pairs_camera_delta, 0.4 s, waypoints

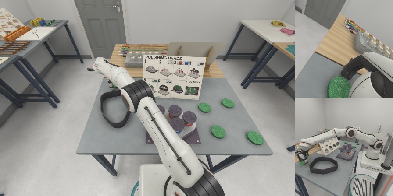R -263 -121 1031, 0 67 75, 21 -73 65, 94, tips 21 9 177, 34 124 178, 9 124 178, -14 57 94, -30 55 85. Base. Camera 712, 0 -66 -75

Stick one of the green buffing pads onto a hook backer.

position x=+0 y=+0 z=-2 grip=+1 thumb thumb_x=+0 thumb_y=-1 thumb_z=+0 index index_x=+0 index_y=+1 index_z=+0 middle middle_x=+0 middle_y=+1 middle_z=+0 ring ring_x=+0 ring_y=+0 ring_z=+0 little little_x=+0 little_y=+0 little_z=+0 | base forward=+0 left=+0 turn_left=+0.0
